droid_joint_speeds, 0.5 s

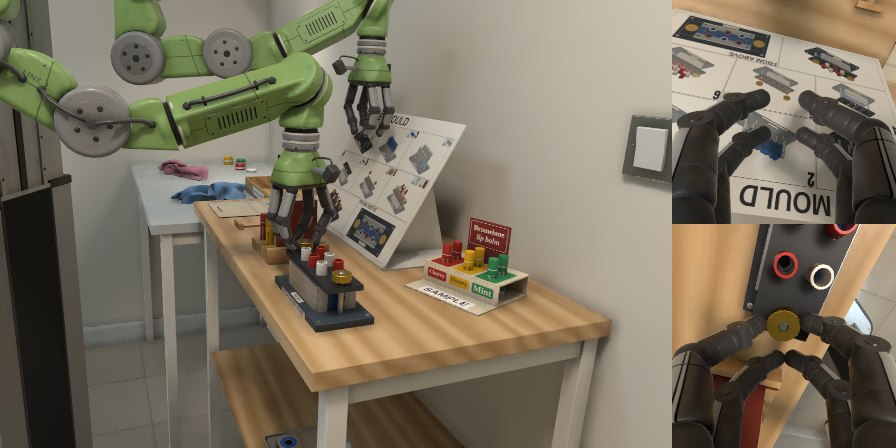R joints -26 -16 61 64 127 138 -76, 439 -25 76, 0 0 -100, -65 -76 0, 26, tips 18 -21 146, 18 21 147, -18 7 147, -18 -7 147. L joints 11 -3 86 35 105 165 44, 524 281 234, 0 0 -100, -65 76 0, 23, tips 18 19 147, 18 -20 146, -18 -19 146, -18 19 146. Torso joints 819. Base. Camera 601 -901 346, -11 96 -26, 99 12 4

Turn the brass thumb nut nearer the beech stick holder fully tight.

[0.00, 0.00, 0.00, 0.00, 0.00, 0.00, 0.00, 0.96, 0.000, 0.054, -0.025, 0.000, -0.077, -0.042, 0.000, -0.065, -0.048, 0.000, 0.065, -0.048, 0.00, 0.00, 0.00, 0.00, 0.00, 0.00, 0.00, 0.82, 0.000, 0.000, 0.000, 0.000, 0.000, 0.000, 0.000, 0.000, 0.000, 0.000, 0.000, 0.000, 0.000, 0.000, 0.000, 0.000]
